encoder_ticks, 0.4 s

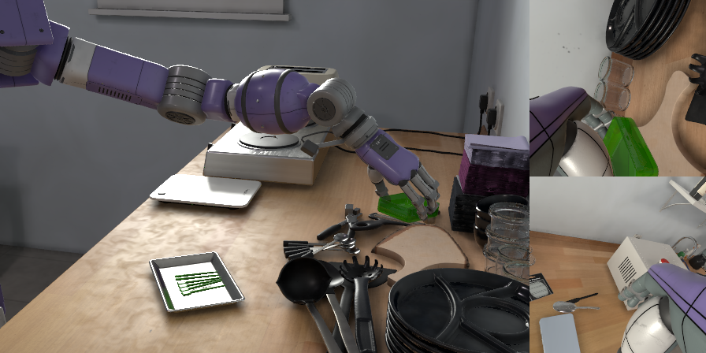R joints 147 4 -76 68 -93 104 -115, 459 72 1415, 0 0 -100, 100 0 0, 96, tips 15 -12 123, 21 106 124, 4 106 125, -13 107 122. L joints 53 63 -11 53 45 -51 -30, 485 724 1002, -5 51 -86, -100 -10 0, 71, tips 15 -4 125, 21 -89 125, 4 -90 125, -12 -84 122. Torso joints 492. Camera 1218 -45 1394, -80 52 -32, 54 84 2
3719,2088,1186,2823,986,3232,734,96,15,-12,123,21,106,124,4,106,125,-13,107,122,2647,2767,1923,2650,2561,1469,1710,71,15,-4,125,21,-89,125,4,-90,125,-12,-84,122,492

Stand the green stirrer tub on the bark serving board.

3719,2088,1186,2823,986,3233,734,96,15,-12,123,21,106,124,4,106,125,-13,107,122,2760,2696,1883,2447,2524,1583,1594,56,16,-16,125,21,-81,125,4,-86,125,-12,-83,122,492
